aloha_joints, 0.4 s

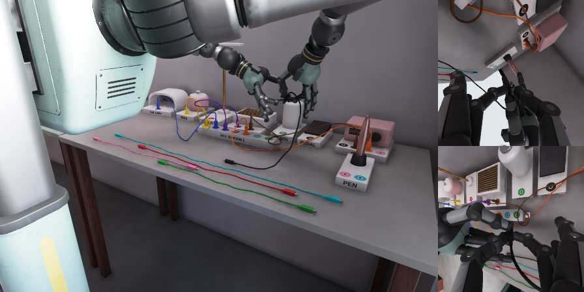R joints 116 63 -118 108 -47 16 -129, 586 -239 983, 31 47 -82, 7 -88 -48, 4, tips 0 -13 143, 23 81 144, 0 9 146, -23 80 144. L joints 88 13 -102 77 -17 22 -51, 597 -221 975, 1 -88 -47, 77 -29 57, 7, tips 0 13 144, 23 -86 142, 0 -12 146, -23 -79 145. Torso joints 690. Base. Camera -255 -529 1180, 77 50 -39, 54 -84 -1
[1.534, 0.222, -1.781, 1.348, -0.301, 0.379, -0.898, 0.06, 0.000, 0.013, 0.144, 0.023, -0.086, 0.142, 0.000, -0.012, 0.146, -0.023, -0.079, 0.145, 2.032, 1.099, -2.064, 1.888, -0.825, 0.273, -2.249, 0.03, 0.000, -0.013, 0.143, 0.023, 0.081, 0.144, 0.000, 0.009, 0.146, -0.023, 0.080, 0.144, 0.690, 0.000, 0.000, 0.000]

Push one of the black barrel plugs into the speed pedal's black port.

[1.533, 0.220, -1.782, 1.345, -0.300, 0.378, -0.899, 0.09, 0.000, 0.015, 0.145, 0.023, -0.086, 0.141, 0.000, -0.014, 0.146, -0.023, -0.078, 0.145, 2.034, 1.101, -2.064, 1.889, -0.825, 0.275, -2.249, 0.00, 0.000, 0.023, 0.118, 0.023, 0.078, 0.144, 0.000, -0.043, 0.096, -0.023, 0.079, 0.145, 0.690, 0.000, 0.000, 0.000]
